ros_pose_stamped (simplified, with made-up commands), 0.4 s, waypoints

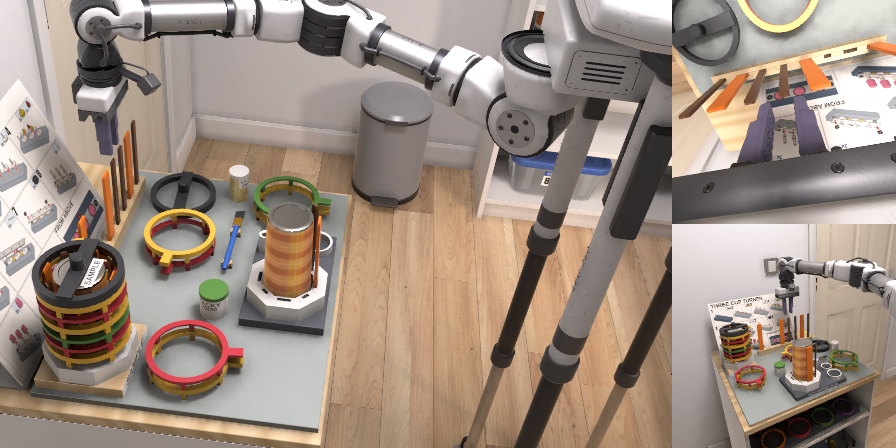R 904 0 213, 0 1 -100, -2 100 1, 21. Base. Camera 470 1077 1005, 3 -77 -64, -99 -11 8
pose: {position: {x: 0.9041, y: 0.0001, z: 0.2131}, orientation: {x: -0.010, y: 1.000, z: 0.004, w: 0.001}}
gripper: {position: 0.0210}
base: {forward: 0.0000, left: 0.0000, turn_left: 0.000}

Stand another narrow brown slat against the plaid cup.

pose: {position: {x: 0.8977, y: 0.0008, z: 0.1717}, orientation: {x: -0.010, y: 1.000, z: 0.004, w: 0.002}}
base: {forward: 0.0000, left: -0.0001, turn_left: 0.000}
